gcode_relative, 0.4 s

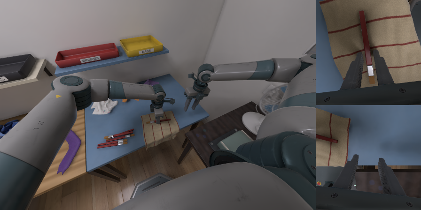R 447 -390 112, 1 8 -100, -13 -99 -8, 46. L 496 -185 20, 0 0 -100, -97 23 0, 24. Base. Head -23 49. Camera 127 -34 650, 60 -25 -76, -38 -92 0

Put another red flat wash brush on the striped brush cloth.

T2 G91 G1 X0.3 Y0.4 Z25.0
